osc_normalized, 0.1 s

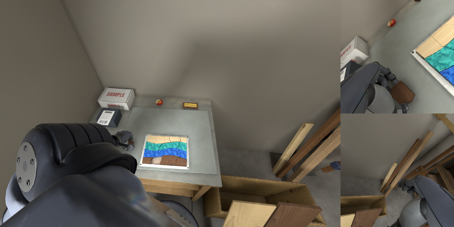R 487 -363 438, 0 0 -100, 100 0 0, 96, tips 15 -12 123, 21 106 124, 4 106 125, -13 107 122, -28 104 102. L 228 462 33, 0 0 -100, -87 -49 0, 27, tips 15 -17 124, 15 -75 125, 6 -44 73, -10 -40 65, -21 -39 59. Head 40 50. Camera 109 50 736, 49 41 -77, 64 -77 0

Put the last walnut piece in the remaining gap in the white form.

[0.000, 0.000, 0.000, 0.000, 0.000, 0.000, -1.00, 0.000, 0.000, 0.000, 0.000, 0.000, 0.000, 0.000, 0.000, 0.000, 0.000, 0.000, 0.000, 0.000, 0.000, 0.000, 0.001, 0.000, 0.006, 0.000, 0.000, 0.000, 0.76, 0.000, 0.000, 0.000, 0.000, 0.000, 0.000, 0.000, -0.001, -0.012, -0.004, 0.000, -0.008, 0.000, -0.005, -0.007, 0.000, 0.000]
